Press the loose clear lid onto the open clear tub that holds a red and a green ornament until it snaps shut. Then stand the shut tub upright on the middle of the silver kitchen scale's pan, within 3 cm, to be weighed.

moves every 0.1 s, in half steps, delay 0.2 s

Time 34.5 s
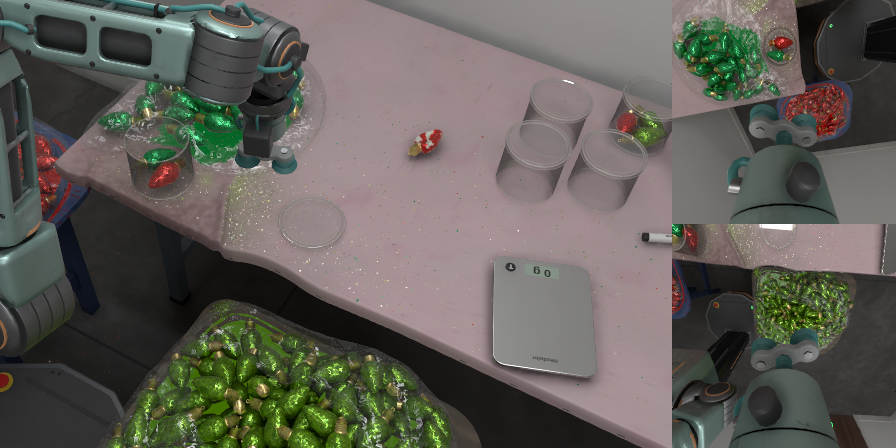C551 R486686424499600504599501485040e412625417 L412684510501600500419501442040e342631466

hold
Re498496492
Re495492481
Re492490474
R499514509504502498500 L493502505504500498500
R500540521510504492500 L481504512507500495500
R500566535516506489500 L466508522512500491500
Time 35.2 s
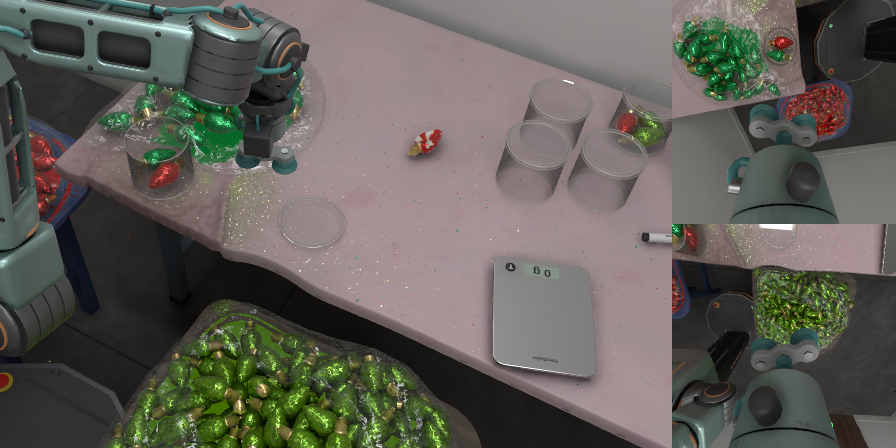C551 R486688425500600506599500484040e411623414 L411685511502600502419503442040e341631466

R500584547521508484500e484514532 L455510529517500487500
R501594549523508481500e486508515 L449512532521500484500
R499600548524508479500e496506511 L446514533523500484500
R499600548526510480500 L445514535523500484500
R500600551525510482500 L445514535523500484500
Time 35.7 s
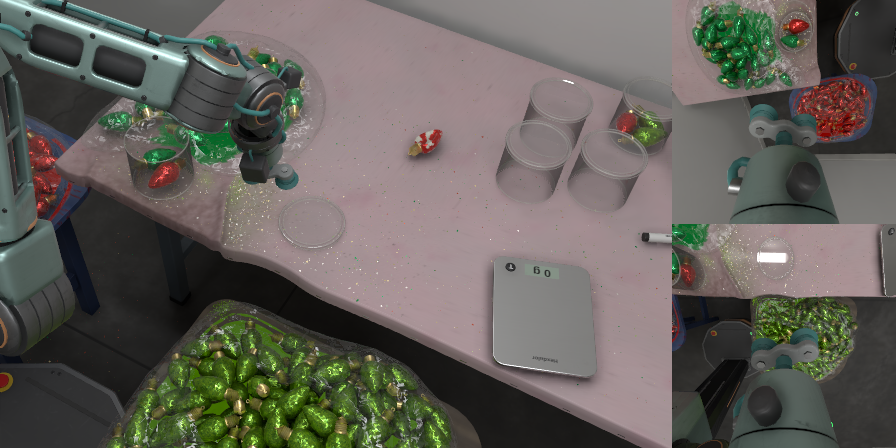C551 R486709436515596522597491477040e409627421 L400688518513598517420520444040e328625462

R501600554525510482500 L445514535523500484500
R502600552526510480500 L445514535522498485500
R500600551526510480500e552534546 L445514535522498485500e442492503
R500600551526508480500e567534539 L447514536522500485500e428498525
R499600553525508482500e573546545 L448514534522500485500e420504537
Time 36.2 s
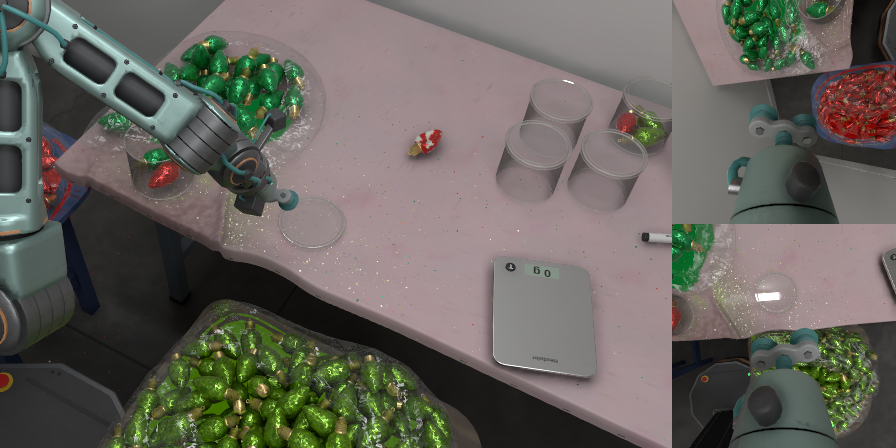C551 R486738450535584541591480464040e418634433 L384692528528588539426546451040e313621460

R499600553525510482500e572564556 L448514534521500484500e423510536
R499588546523508484500e551574563 L458512529517500487500e436512530
R498568536519506488500e538564550 L469508521514500492500e455510522
R499542522511504493500e526540527 L482504510509498496500e474506513
R499518509506502497500e513516510 L492502502504498498500e491502504
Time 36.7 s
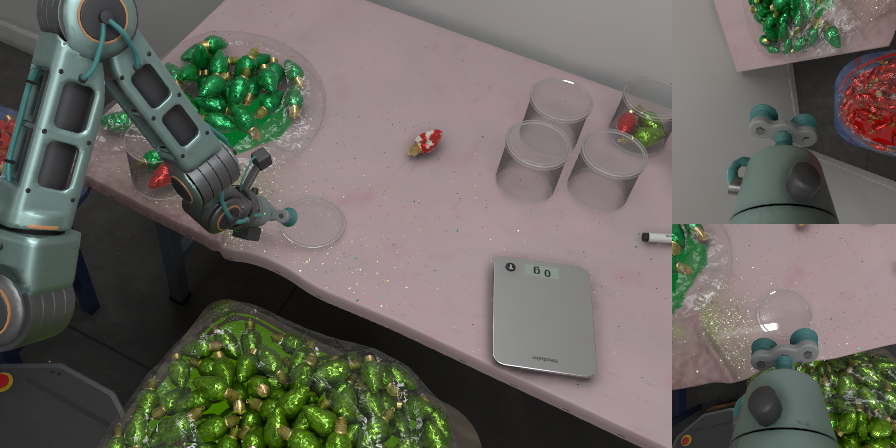C551 R486759461548570552586475455040e433650447 L374695535538577551431560459040e295623468

R499504502e503504502
hold
R500500500500500500460
R505502503495496501500
R509506508488492505500
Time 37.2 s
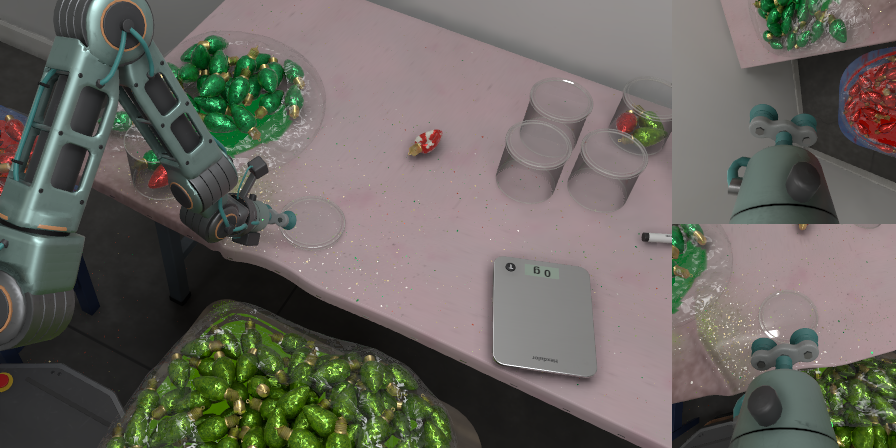C551 R486762462550568554585475453040e435652448 L373695536538576552432562460040e293623469

R514508513481486509500
R517512515474482513500
R520514517471478513500
R519514518470478515500
R519514518470478515500
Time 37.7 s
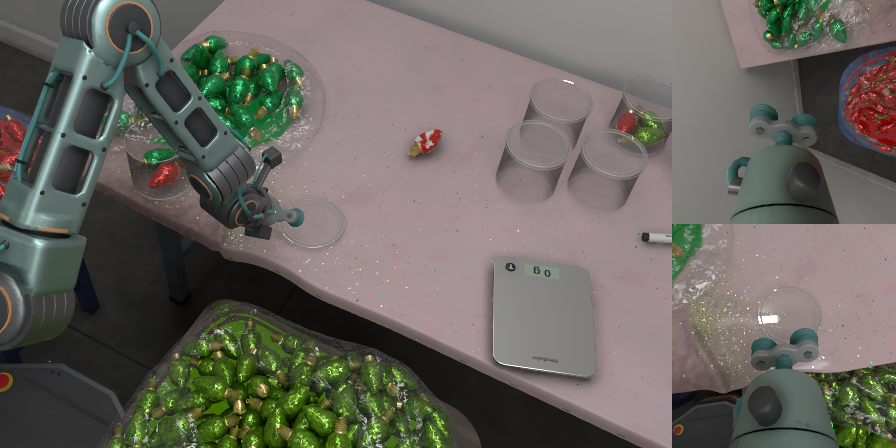C551 R490764465537581546592475470000e439650445 L373695536538576552432562460040e293623469

R519514518471478513500
R518514517471478513500
R518514517470478515500
R519516518470478515500
R519516518471478513500
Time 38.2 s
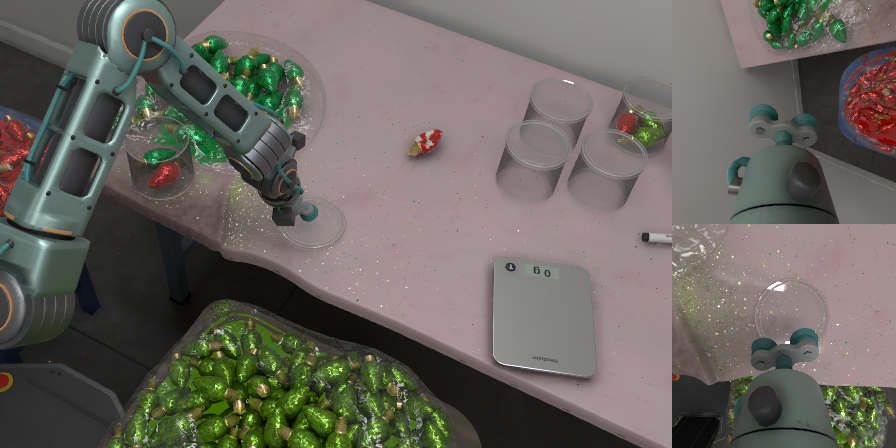C551 R496769471515596525599485497000e443654447 L373695536538576552432562460040e293623469

R520514517471478513500
R520514517471478513500
R515524514475482511500
R508540510484488507500e517550522
R504544505493494505500
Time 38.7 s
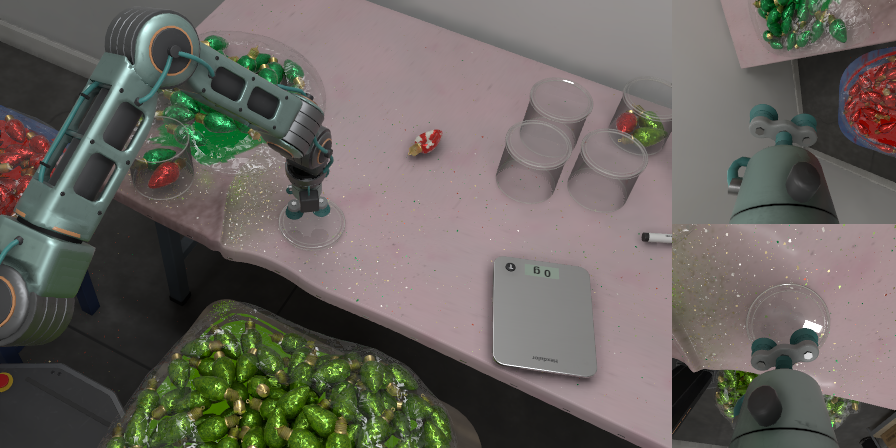C551 R500774475501600502598498518000e449664450 L373695536538576552432562460040e293623469

R502538501
R500524500500500500500
R500510500
hold
hold
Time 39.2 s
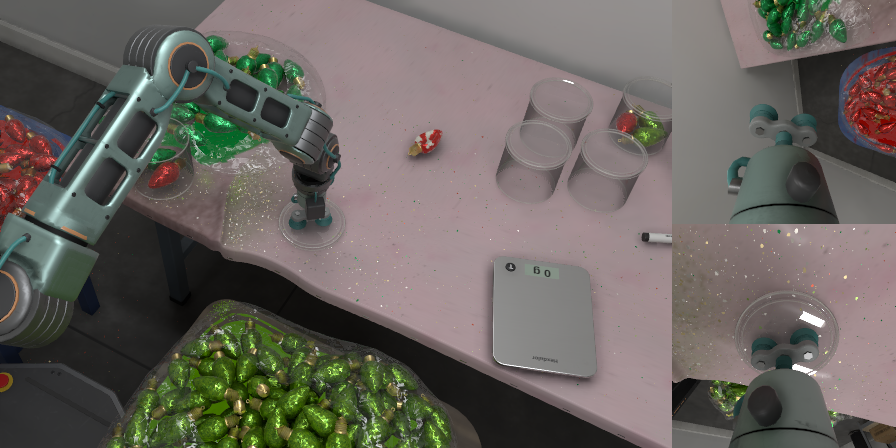C551 R501780475500600500598500519000e452671453 L372695536538576552433562460040e294623469

R500504500
R500482500
R497454501501498498500
R485424505501488498500
R470408508500478500500
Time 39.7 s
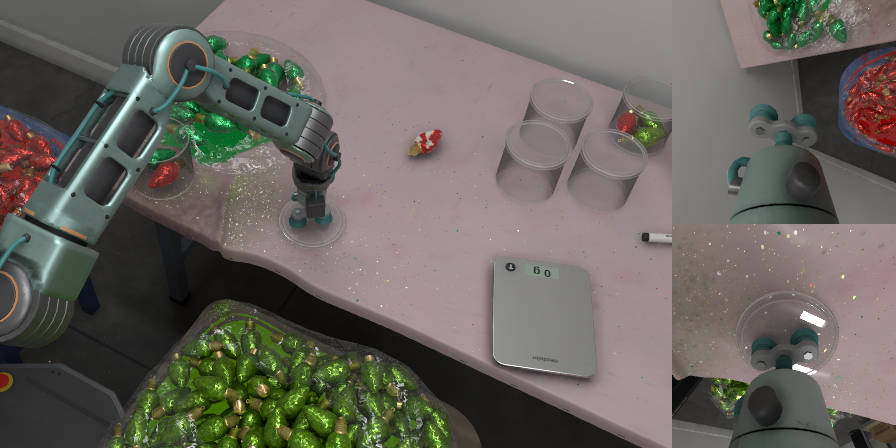C551 R500774475500600500598500521000e451667452 L373695536538576552432562459040e294623469

R461404512497472501500e442442489
R457408514497470501500e439448490
R450414517499468502500e438452487 L502500501
R445422519500466500500
R437440521500464500500
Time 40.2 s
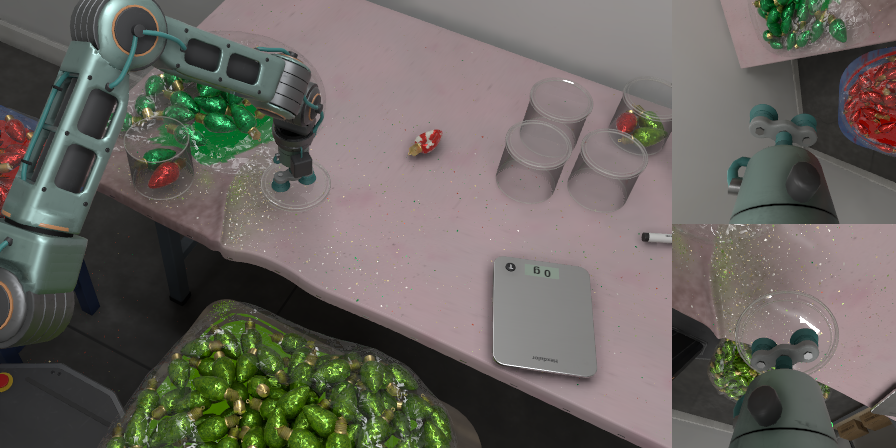C551 R490752479500600500590500544000e435652448 L373695536538576552432562459040e294623469

R430458524499462502500e446470489
R427476526499464502500e457474486
R424490527499464502500e463474483
R419498527499464502500e470476480
R417500528500464500500e476476477
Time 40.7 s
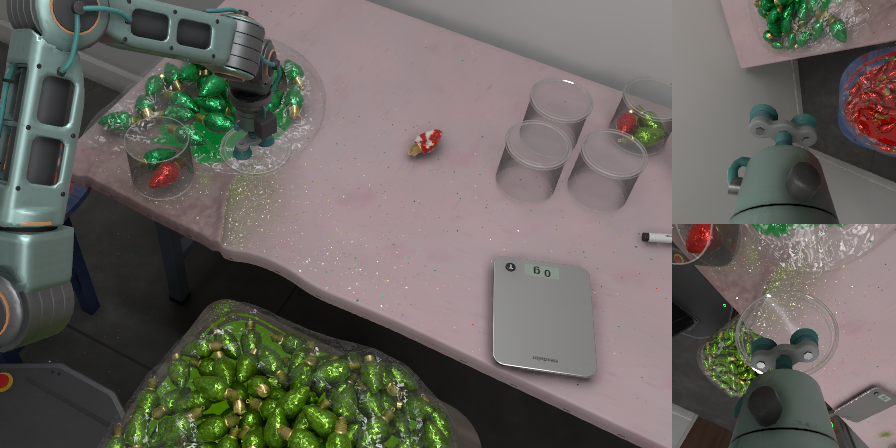C551 R472742485500600500570500571000e421644445 L373695536538576552432562459040e294623469

R417500528500464500500e483478478
R416500529500464500500e489480480
R417500530499464502500e494486483
R418500529499464502500e496490486
R418500529502464501500e495492493
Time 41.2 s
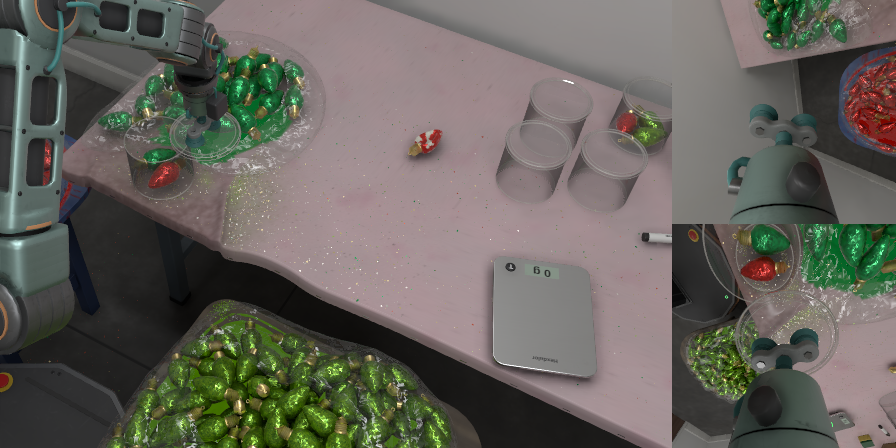C551 R449741493500600500543500590000e417639440 L373695536538576552432562460040e294623469

R419500527502466501500e493496496
R433502523500472500500e497500501
R453502517500480500500e501502503
R476500509500490500500e502500501
hold
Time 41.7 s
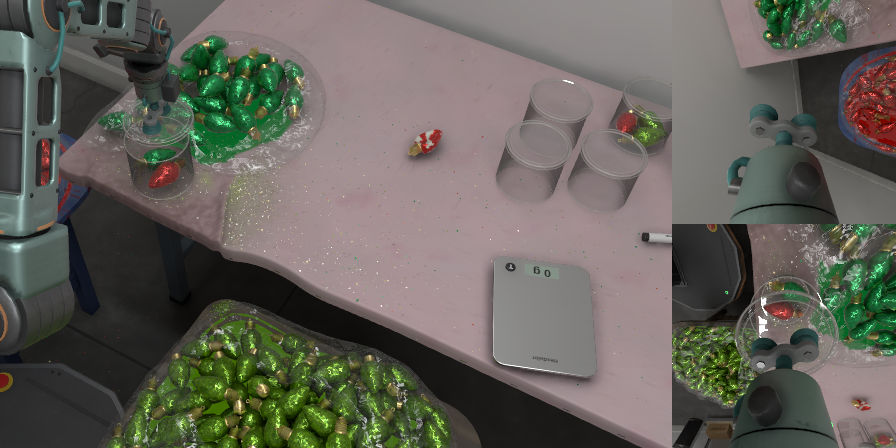C551 R431741500500600500517500599000e415638439 L373695536538576552432562460040e294623469

R500500500
hold
R501504498
R499526497507500500500e517504503
R500548496513500498500e523508509
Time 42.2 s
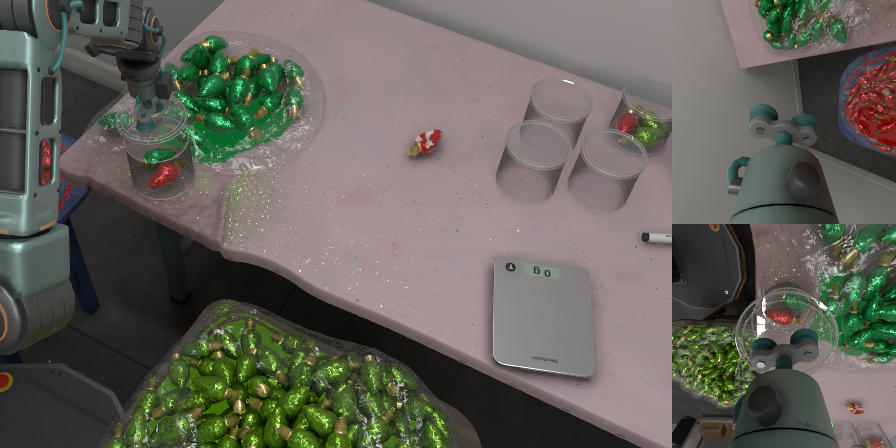C551 R430742500500600500515500599000e416638439 L373695536538576552432562460040e294623469

R500554496513500498500
R501548498508500498500
R500530504
R501512510
R503502511
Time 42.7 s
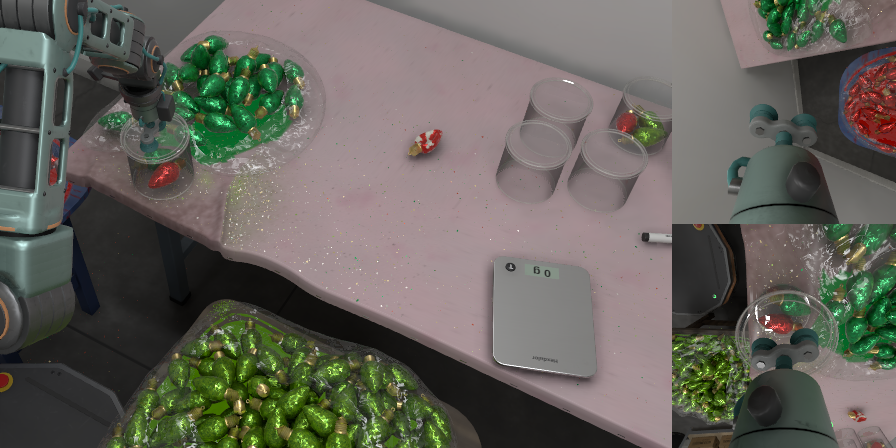C551 R430753500502600508515492598000e419642443 L373695536538576552432562460040e294623469

R501500510
R500500507497500501500
R500502504495500501500
R501504503492500502500
R501504503492500502500
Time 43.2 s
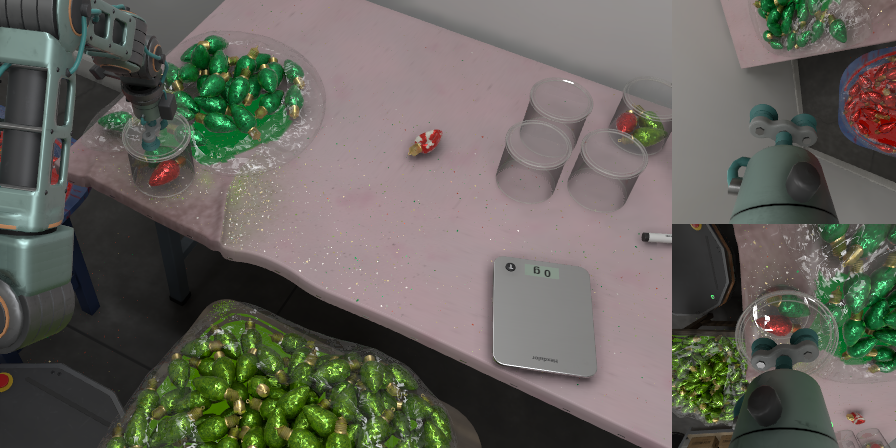C551 R430754502501600505516494599000e419643444 L373695536538576552432562460040e294623469

R501506503494500503500
R501508503494500503500
R501514503
R500524500496498502500
R500534500495498504500
